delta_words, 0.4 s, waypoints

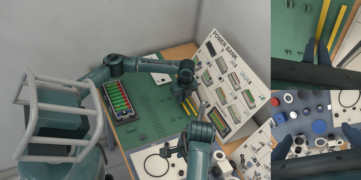R 154 855 415, 0 100 0, -36 0 93, 110. L 199 1088 873, 0 100 1, 94 0 35, 9. Base. Camera 1125, -1 76 65, 100 1 0

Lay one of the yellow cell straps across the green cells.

R right 0 L left 153 up 21 away 17 tipaway 0 close 9 B500500500
